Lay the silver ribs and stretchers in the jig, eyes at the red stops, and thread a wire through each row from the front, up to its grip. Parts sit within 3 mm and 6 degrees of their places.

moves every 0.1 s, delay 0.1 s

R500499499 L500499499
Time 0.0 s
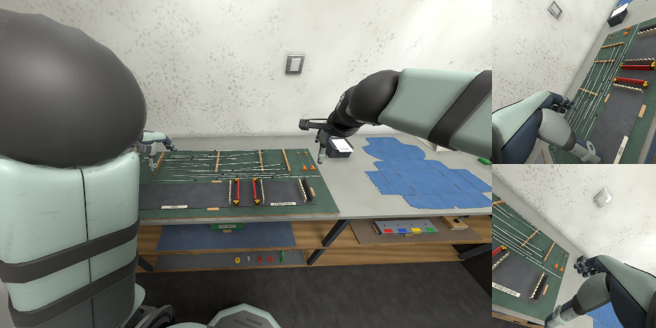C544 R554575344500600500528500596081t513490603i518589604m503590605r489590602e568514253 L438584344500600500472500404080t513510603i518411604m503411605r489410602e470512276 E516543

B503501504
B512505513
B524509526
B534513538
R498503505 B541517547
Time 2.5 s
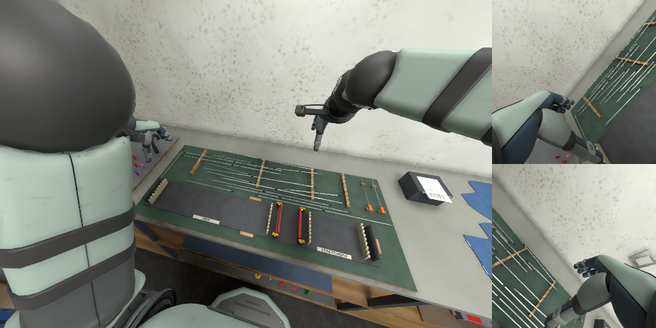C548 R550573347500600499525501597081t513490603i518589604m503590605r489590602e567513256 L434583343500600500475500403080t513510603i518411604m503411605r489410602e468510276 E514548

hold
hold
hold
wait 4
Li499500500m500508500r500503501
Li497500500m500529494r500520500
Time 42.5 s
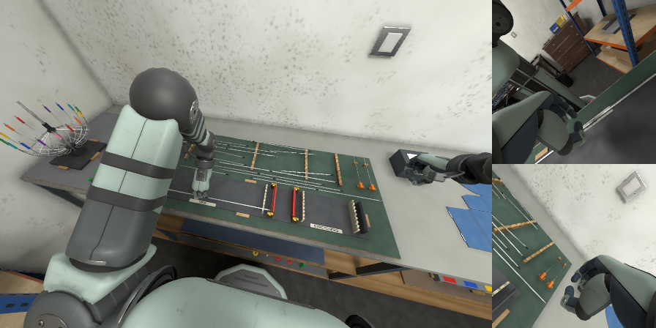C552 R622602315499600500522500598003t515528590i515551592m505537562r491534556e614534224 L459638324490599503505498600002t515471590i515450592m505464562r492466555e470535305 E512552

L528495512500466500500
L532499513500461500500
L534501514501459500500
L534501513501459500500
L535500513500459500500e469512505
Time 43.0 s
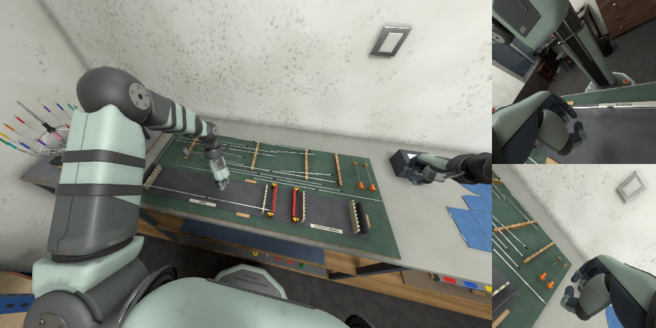C552 R622602315499600500522500598003t515528590i515551592m505537562r491534556e615534223 L477636331491599496440498580002t515471590i515450592m505464562r492466555e449536309 E512552

L535500513500458500500
L534501513501458500500
L534501513501459500500
L534500513500459500500
L534500513500458500500
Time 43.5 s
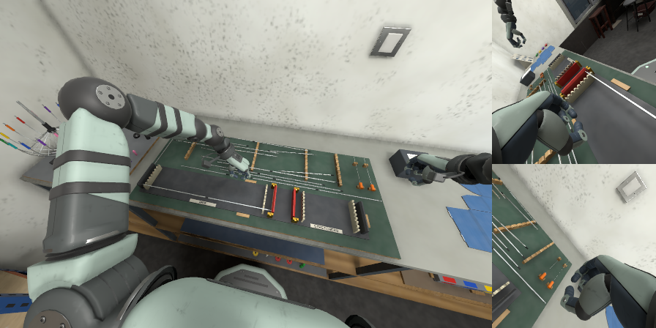C552 R622602315499600500522500598003t515528590i515551592m505537562r491534556e615534223 L496636339496599490401498513002t515471590i515450592m505464562r492466555e437541310 E512552

L534500513501458500500
L534500513501458501500
L534500513501458501500
L534500514501458500500
L534500514501458500500
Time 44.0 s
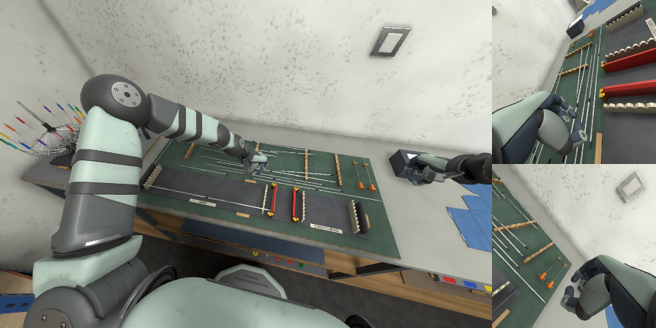C552 R622602315499600500522500598003t515528590i515551592m505537562r491534556e615534224 L515636347504599490422497438002t515471590i515450592m505464562r492466555e446540311 E512552

L533500513501459500500e549507497
L530500512501463500500
L526501510501468500500
L519506508501475500500
L513511505501482500500
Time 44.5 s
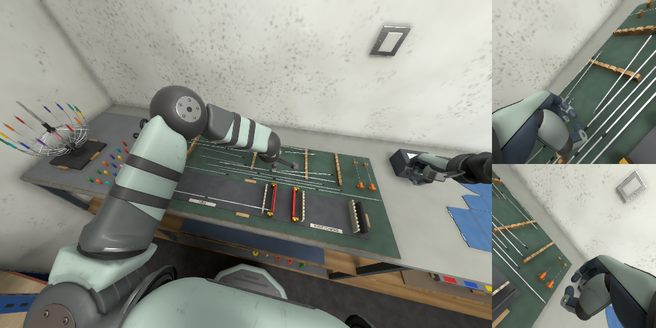C552 R622602315499600500522500598003t515528590i515551592m505537562r491534556e614533224 L532636354510599495479497402002t515471590i515450592m505464562r492466555e471543309 E512552

L506512502500491499500
L501510500
L498506499501500500500
hold
L499500499500500500500
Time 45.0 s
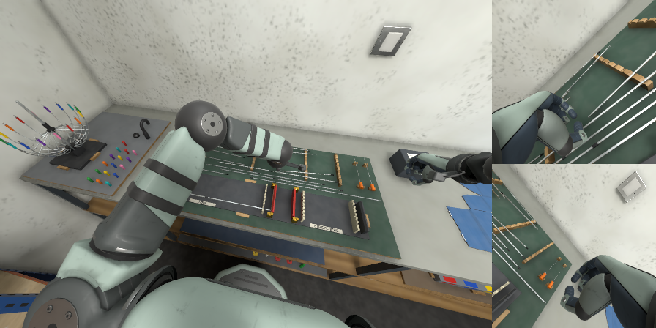C552 R622602315499600500522500598003t515528590i515551592m505537562r491534556e614533223 L535641355511599497491498400002t515471590i515450592m505464562r492466555e479549308 E512552

hold
hold
L498501500
L497504500500500499500
L497509501501500498500
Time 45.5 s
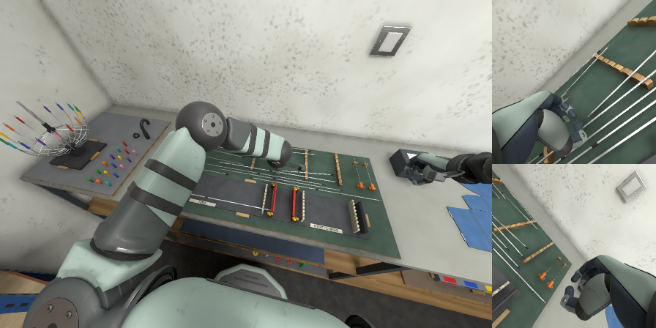C552 R622602315499600500522500598003t515528590i515551592m505537562r491534556e614533224 L534642355511599496491497400002t515471590i515450592m505464562r492466555e479550308 E512552

L497513501501499498500
L498512501
L498510500501500499500
L499508499
L499505499
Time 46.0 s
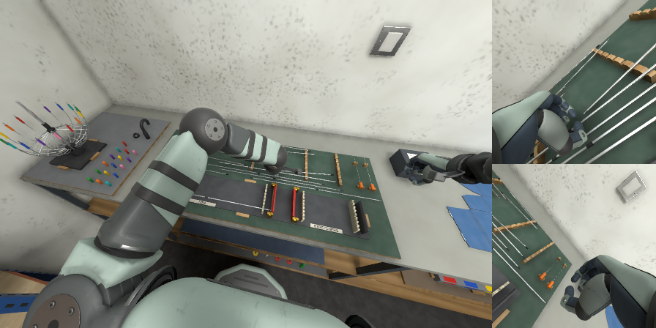C552 R622602315499600500522500598003t515528590i515551592m505537562r491534556e614533224 L533649356513599498492499400002t515471590i515450592m505464562r492466555e479554310 E512552

L499502499
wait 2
Lt500499500i500502500
Lt500495500i501505500
hold
Li501505500
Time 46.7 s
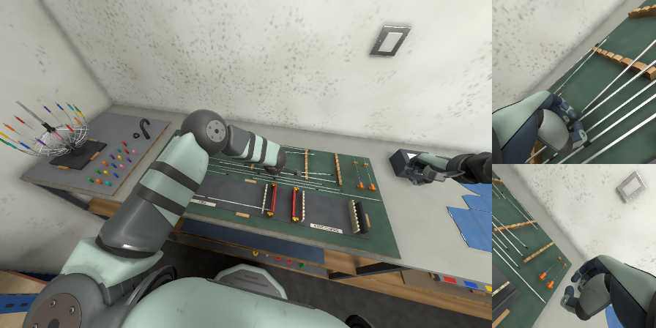C552 R622602315499600500522500598003t515528590i515551592m505537562r491534556e614533224 L534650356513599498492499400001t515471590i515450592m505464562r492466555e479555310 E512552

Lt500497500i500505499
Lt500501500i500501500
Lt500500499i500501499m500500498r500500499
Lr500500498
Lt500498499i500502499m500500498
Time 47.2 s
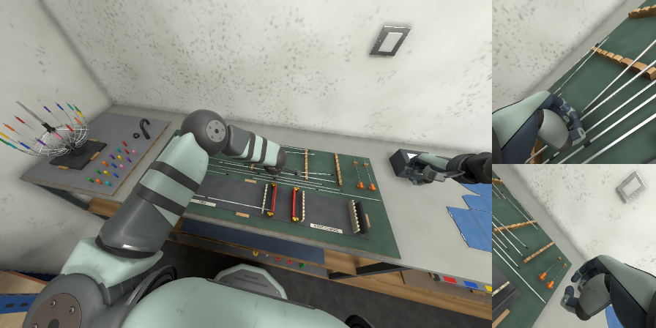C552 R622602315499600500522500598003t515528590i515551592m505537562r491534556e614533224 L534650356513599498492499400000t515467591i516456592m505464562r492466555e479555310 E512552

Lm500500498r500500498
hold
hold
L499496499r500500499
L499492500m500500499
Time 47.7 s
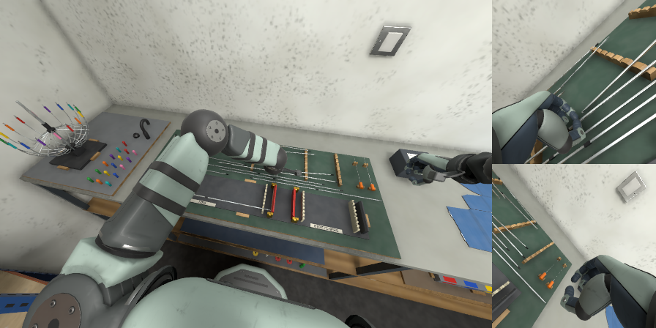C552 R622602315499600500522500598003t515528590i515551592m505537562r491534556e614533224 L534650356513599498492499400000t514467590i516456592m505464559r492466553e479555310 E512552

L499487500501500500500
L498483499503500499500
L498476498505500499500
L498470498507500499500
L498466498507500498500
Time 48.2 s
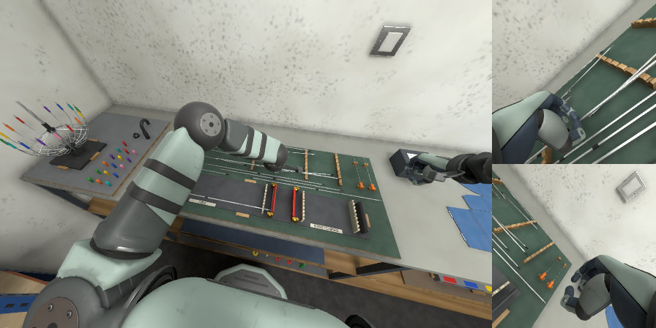C552 R622602315499600500522500598003t515528590i515551592m505537562r491534556e614533223 L534642356514599502491503400000t514467590i516456592m505464559r492466552e478549308 E512552

L496467498507502498500
L490475497505509499500
L484486494502515499500
L480494493500520499500
L478499492500524499500
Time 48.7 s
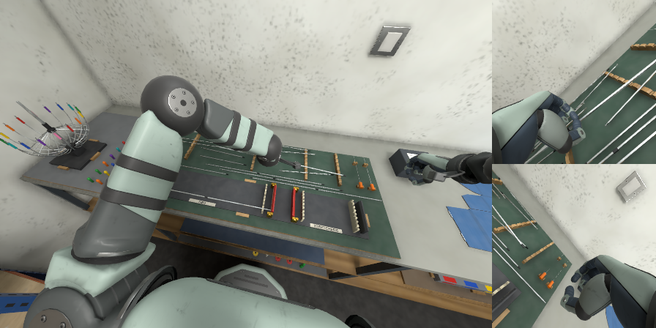C552 R621602315499600500522500598003t515528590i515551592m505537562r491534556e614533224 L530627355518598510479514403000t514467590i516456592m505464558r492466552e469537306 E512552

L476500491500527499500e451500508
L475499491500529499500e450504507
L475499490499529500500e455506504
L475500490499529500500
L475500491500530499500
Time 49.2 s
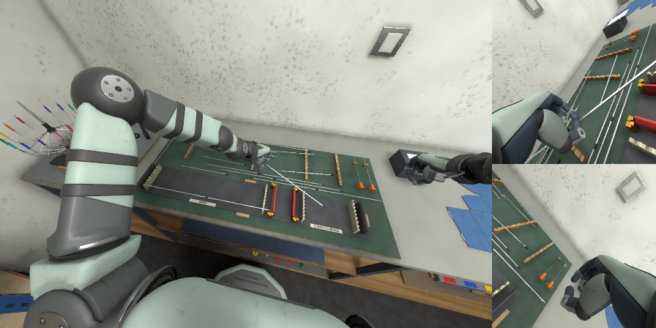C552 R622602315499600500522500598003t515528590i515551592m505537562r491534556e614534224 L518627350521598501435514425000t514467590i516456592m505464558r492466552e444537309 E512552

L474499491500530499500
L474499491500530500500
L475500491500529500500
L475500491499529500500
L475500491499530500500
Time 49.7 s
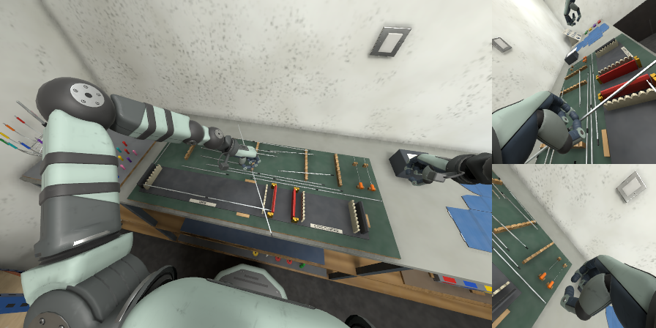C552 R622602315499600500522500598003t515528590i515551592m505537562r491534556e615534224 L504628345518598490405515471000t514467590i516456592m505464558r492466552e431540309 E512552

L475500491500529500500
L475500490500529500500
L475500490499529500500
L475499490499529500500
L475499490499529500500
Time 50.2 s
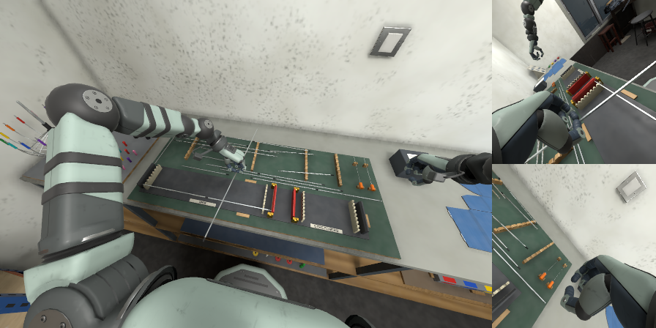C552 R622602315499600500522500598003t515528590i515551592m505537562r491534556e615534224 L492628341511598483403515521000t514467590i516456592m505464558r492466552e431543310 E512552

L475500490499529500500
L475500490499529500500
L475499491500529500500
L475500491500529500500
L475499490499529500500
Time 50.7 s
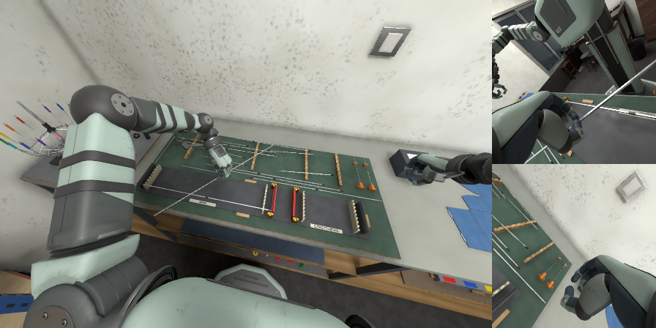C552 R622602315499600500522500598003t515528590i515551592m505537562r491534556e615534223 L478629336500598479429515569000t514467590i516456592m505464558r492466552e438544312 E512552

L476499490499528500500
L477500491500526500500
L479500491500524501500
L482499492500521501500
L484499493500518500500
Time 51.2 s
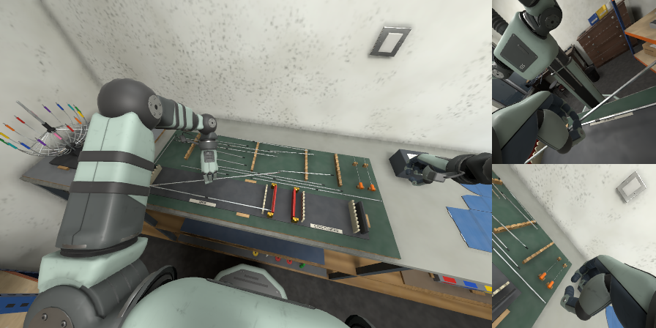C552 R622602315499600500522500598003t515528590i515551592m505537562r491534556e615534223 L464629330488598482478515596000t514467590i516456592m505464558r492466552e452541312 E512552

L486499494500515500500
L489500495500512500500
L491500496500509500500
L494500497500506500500
L496499498500504500500
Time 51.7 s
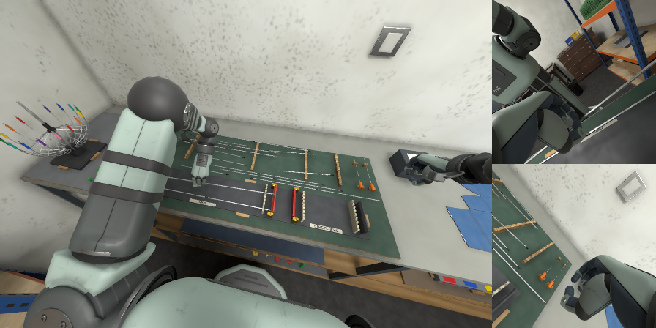C552 R622602315499600500522500598003t515528590i515551592m505537562r491534556e614534224 L457629328484598486505514599000t514467590i516456592m505464558r492466552e465540309 E512552

hold
hold
hold
L499503499
L499507498500500499500
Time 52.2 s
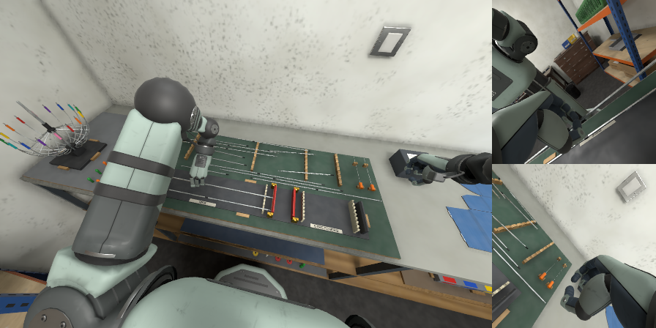C552 R622602315499600500522500598003t515528590i515551592m505537562r491534556e614534224 L457629328483598487508515599000t514467590i516456592m505464558r492466552e467540308 E512552

L500512498
L501517498500500499500
L501521498501500498500
L501522497501500498500
L500519497501500498500
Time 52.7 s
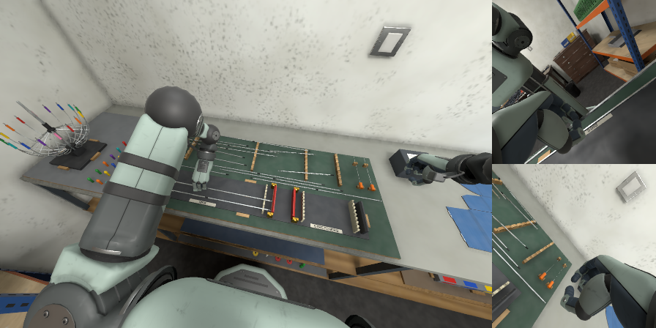C552 R622602315499600500522500598003t515528590i515551592m505537562r491534556e614534224 L457637327485598487508514599000t514467590i516456592m505464558r492466552e469545310 E512552

L500516499
L500512499
L499510499
L499507499
L499506499
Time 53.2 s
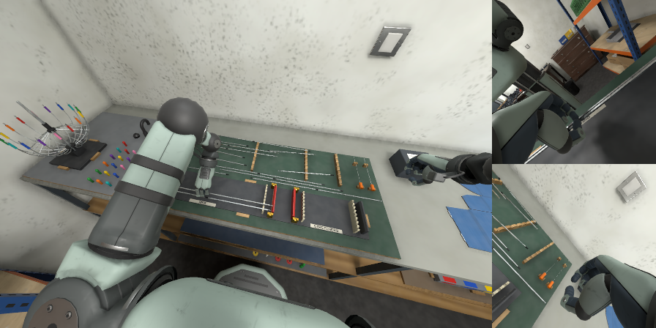C552 R622602315499600500522500598003t515528590i515551592m505537562r491534556e614534223 L458645326487598488509513599000t514467590i516456592m505464558r492466552e470551312 E512552

hold
Lt500499499
Lt500499500i500501500
Lt500501500i500499500
hold
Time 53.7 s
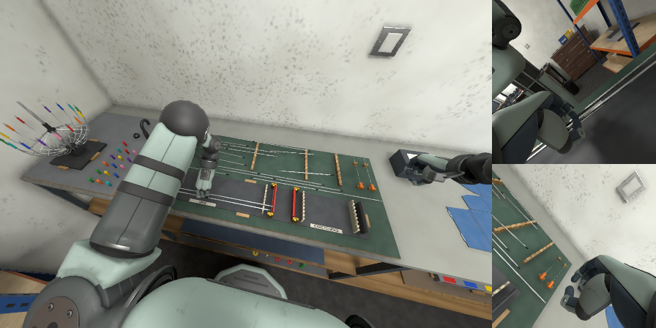C552 R622602315499600500522500598003t515528590i515551592m505537562r491534556e614534224 L458647327487598488509513599000t514467590i516456592m505464558r492466552e470552313 E512552

Lt500502500
L499500499t500503500i499496500m500500501r500500501
Lt500504500i499495500m500500502r500500502
Lt500502500r500500503
Lm500500502
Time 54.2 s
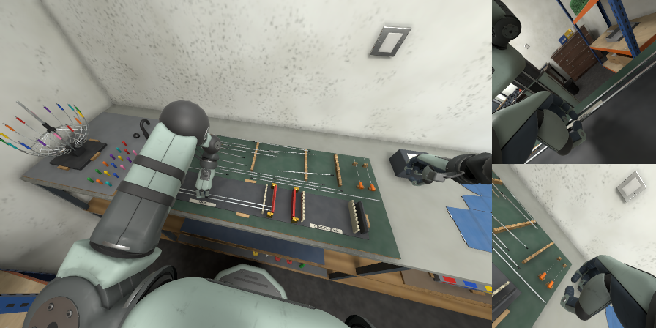C552 R622602315499600500522500598003t515528590i515551592m505537562r491534556e614534223 L458647327487598488509513599000t514470590i515452592m505464559r492466553e470552313 E512552

Lm500500502
Lr500500501
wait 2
L499495499
L499489499
L500480500500498500500
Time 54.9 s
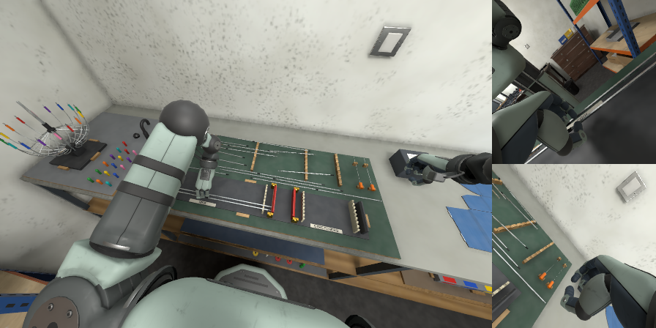C552 R622602315499600500522500598003t515528590i515551592m505537562r491534556e614534223 L458647326487598488509513599002t514471590i515450592m505464562r492466555e470551312 E512552

L503474501500493500500
L510479504502483500500
L517488506503473500500
L522495509503466500500
L525499511504462500500e457499502
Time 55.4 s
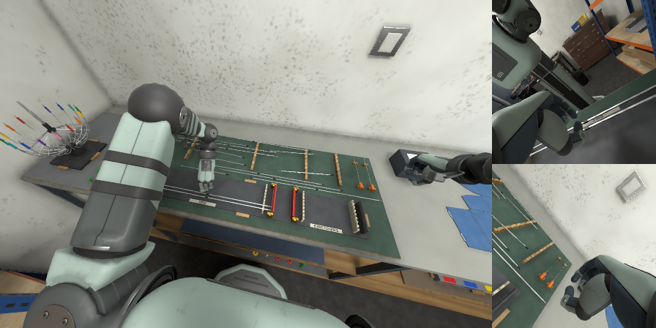C552 R622602315499600500522500598003t515528590i515551592m505537562r491534556e614534224 L463636329490599487484511598001t514471590i515450592m505464562r492466555e459543312 E512552

L527501511504460501500e464498499
L528500510504459502500
L529500511504459503500
L528500511504459503500
L528500511503459503500
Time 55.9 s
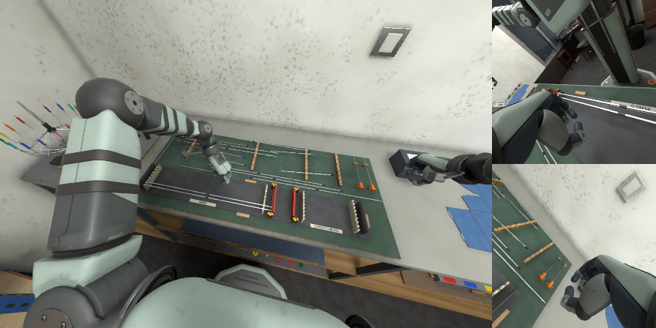C552 R622602315499600500522500598003t515528590i515551592m505537562r491534556e615534223 L478636335496599489420504560001t514471590i515450592m505464562r492466555e442541311 E512552

L528500511502459503500
L527500511502459504500
L527500511501459504500
L528500512501459504500
L528500512500459504500
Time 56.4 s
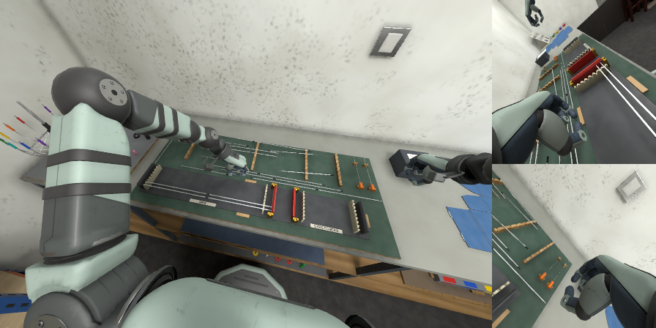C552 R622602315499600500522500598003t515528590i515551592m505537562r491534556e615534224 L493636341498599489400497493001t514471590i515450592m505464562r492466555e441536308 E512552

L528500513500459504500
L528500513499459504500
L527500512498459503500
L526500512498460503500e540505497
L525501511499463502500e539510497
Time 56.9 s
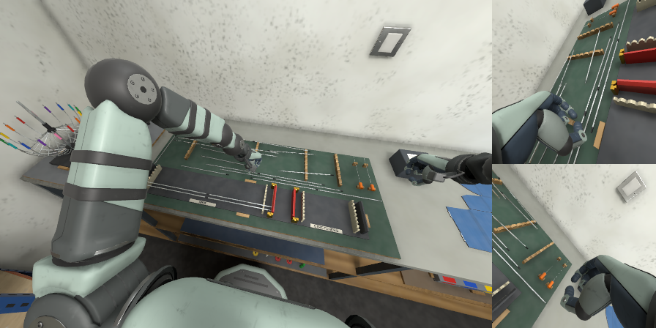C552 R622602315499600500522500598003t515528590i515551592m505537562r491534556e614534224 L508636349500599485434489426001t514471590i515450592m505464562r492466555e458533306 E512552

L521503509499467502500
L515509507499475501500
L509515504499484500500
L503515501499492500500
L500511500500498500500
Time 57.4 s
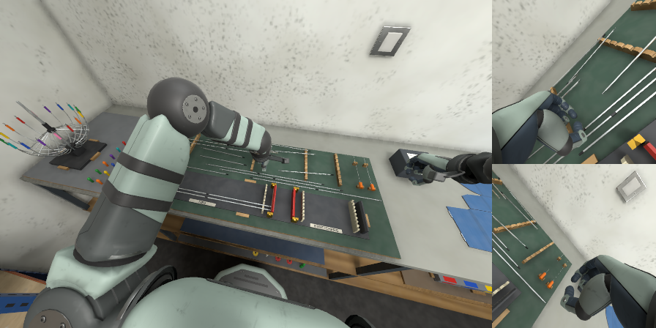C552 R622602315499600500522500598003t515528590i515551592m505537562r491534556e614533224 L520638354506598484487484402001t514471590i515450592m505464562r492466555e474540306 E512552

L499506499
hold
hold
hold
L498503500500500499500
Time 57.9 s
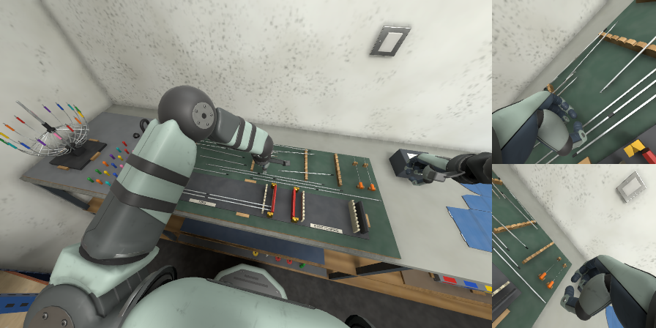C552 R622602315499600500522500598003t515528590i515551592m505537562r491534556e614533224 L521643354507598483491484402001t514471590i515450592m505464562r492466555e476542306 E512552

L498507501
L498512501501500498500
L498516501501500497500
L498516501
L499513500501500499500
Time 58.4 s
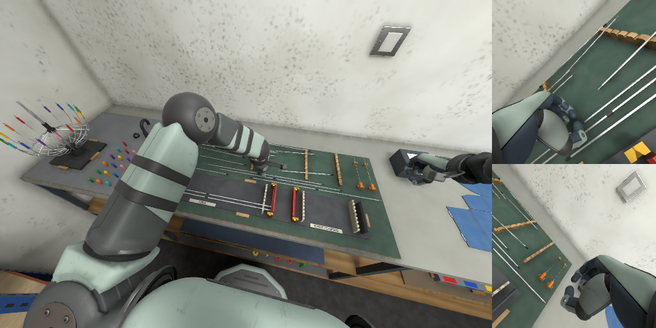C552 R622602315499600500522500598003t515528590i515551592m505537562r491534556e614533224 L520649355510598484491485402001t514471590i515450592m505464562r492466555e475546308 E512552

L499510499
L499506499
L499503499
hold
hold
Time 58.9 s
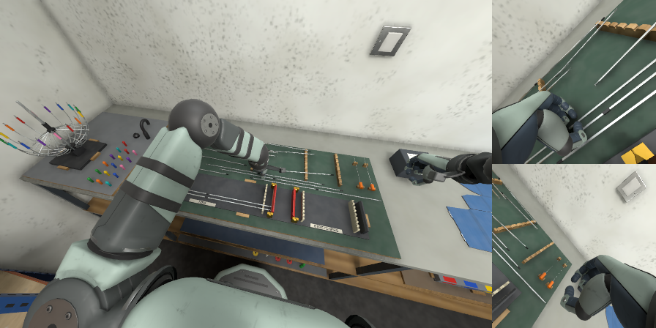C552 R622602315499600500522500598003t515528590i515551592m505537562r491534556e614533224 L520653355510598485491486401001t514471590i515450592m505464562r492466555e476550310 E512552

Lt500499500i500502500
Lt501495500i501505500
Li501505500
Lt500496500i501505499
Lt500497500i501505499
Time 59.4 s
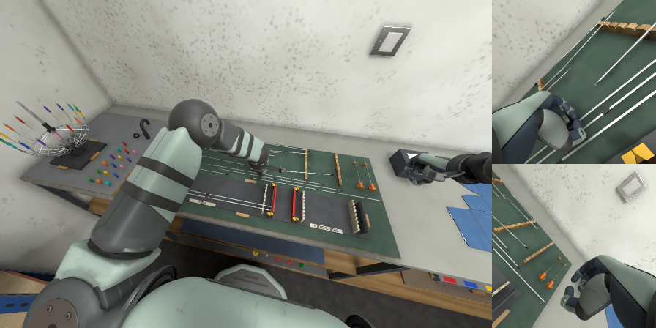C552 R622602315499600500522500598003t515528590i515551592m505537562r491534556e614533224 L520653355510598485491486401000t515467590i516454592m505464562r492466555e476550310 E512552

Lt499497500i500503499
Lt500500499i500501499
Li500501498m500500499r500500498
Lm500500498
L499499499t500498499i500502499r500500497
L499496498i500502500m500500498
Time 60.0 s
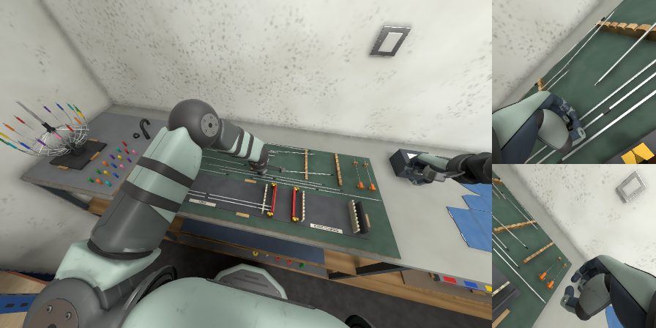C552 R622602315499600500522500598003t515528590i515551592m505537562r491534556e614533224 L520653355510598485491486401000t515467590i516456591m505464561r492466554e476550310 E512552

L498493497
L498490497502499499500
L498487497503499499500t501497499
L498481497506500499500
L498476497508500498500
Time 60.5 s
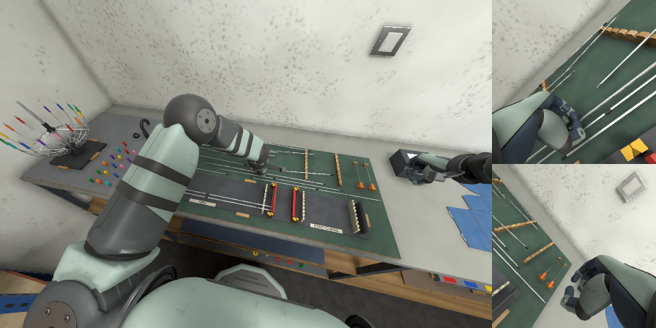C552 R622602315499600500522500598003t515528590i515551592m505537562r491534556e614533223 L520650354511598487491488401000t514467591i516456592m505464559r492466552e475546308 E512552

L498471496510499498500
L498467496511499498500
L497466495511501497500
L494468495510504497500
L489479494507512498500
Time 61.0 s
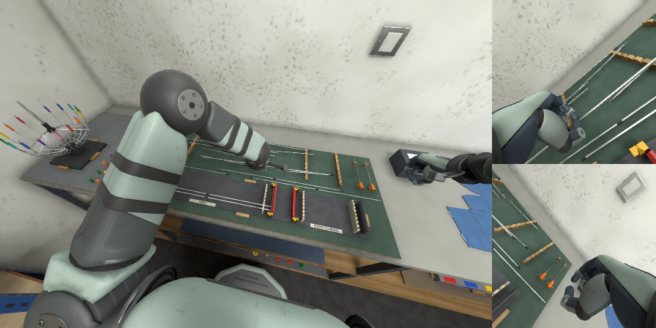C552 R622602315499600500522500598003t515528590i515551592m505537562r491534556e614533224 L520633353516599506491507401000t514467591i516456592m505464559r492466552e473533302 E512552

L485490494503519498500
L482496494500524499500
L480499494500527499500
L480500493500528499500
L480499492499528499500
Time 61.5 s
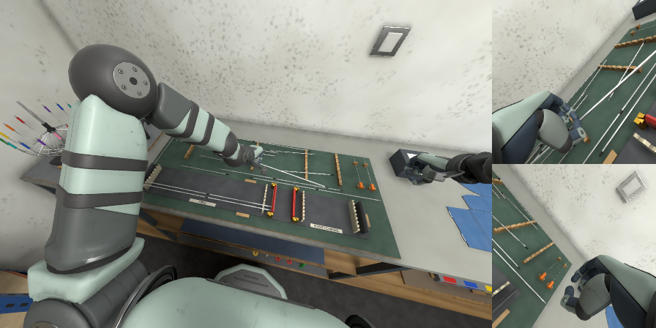C552 R622602315499600500522500598003t515528590i515551592m505537562r491534556e614533224 L512627350521598506457515411000t515467591i516456592m505464559r492466552e455528303 E512552

L481499492499529499500
L480500493500530500500
L480500493500529500500
L480499493500529499500
L480499494500529499500
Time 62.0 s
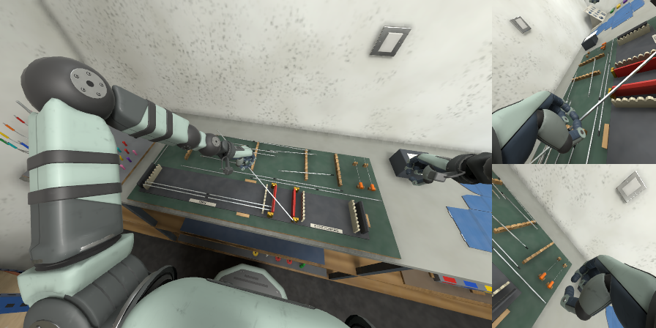C552 R622602315499600500522500598003t515528590i515551592m505537562r491534556e615534224 L502628346521598494417514446000t515467591i516456592m505464559r492466552e436532305 E512552

L480500493500529500500
L480500493500529500500
L480500493499529500500
L480500493499528500500
L481500493499528500500
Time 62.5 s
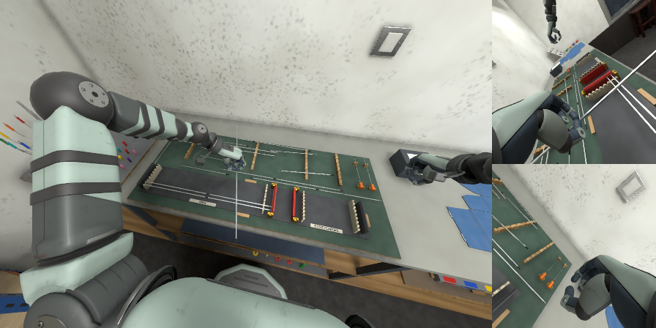C552 R622602315499600500522500598003t515528590i515551592m505537562r491534556e614533224 L491628343515598485401515498000t515467591i516456592m505464559r492466552e432538308 E512552

L481500492499529500500
L480500492500529500500
L480500492500528500500
L481500492499528500500
L481500493499528500500
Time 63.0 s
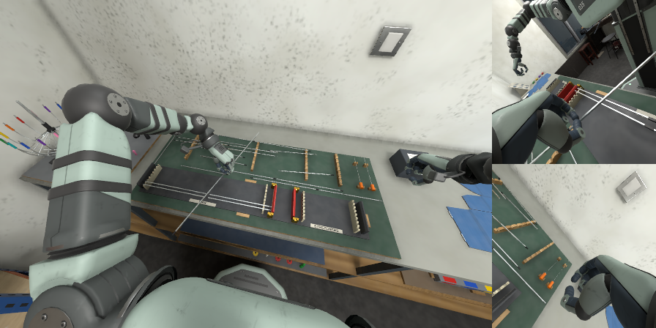C552 R622602315499600500522500598003t515528590i515551592m505537562r491534556e614533223 L481628339506598480412515545000t515467591i516456592m505464559r492466552e436544312 E512552

L480500493500529500500
L480500492500529500500
L481499492499528500500
L481499492499527500500
L482500493500525500500
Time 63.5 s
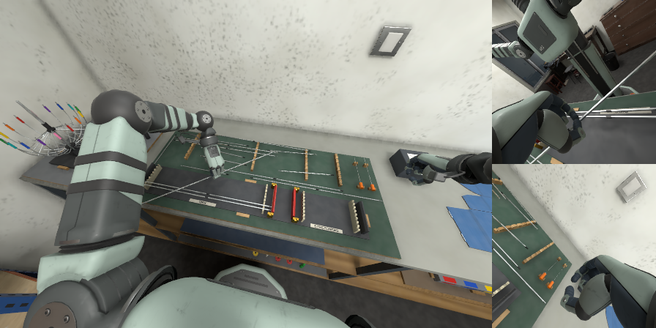C552 R622602315499600500522500598003t515528590i515551592m505537562r491534556e614533223 L469629335494598479453515587000t515467591i516456592m505464559r492466552e443548314 E512552

L484500493500523501500
L486499494500520501500
L487499494500517500500
L488500495500515500500e522497497
L491500496500512500500e519498497
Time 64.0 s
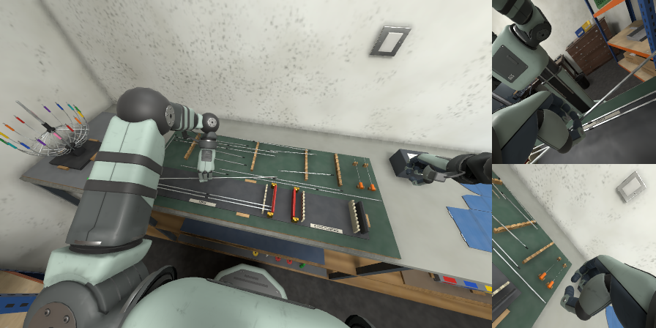C552 R622602315499600500522500598003t515528590i515551592m505537562r491534556e614533223 L461629332486598484489515598000t515467591i516456592m505464559r492466552e455546314 E512552

L493499497500509500500e514500498
L495499497500506500500
L497500498500504500500
hold
hold
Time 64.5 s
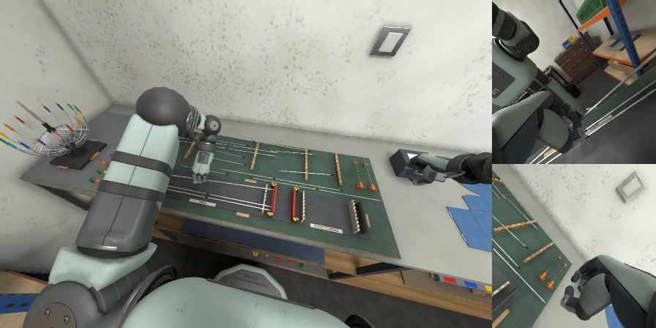C552 R622602315499600500522500598003t515528590i515551592m505537562r491534556e614533223 L458629331483598487508515599000t515467591i516456592m505464559r492466552e464545312 E512552

L498504498
L499509498500501499500
L500515498499502498500
L500520497499503498500
L500523497500503498500
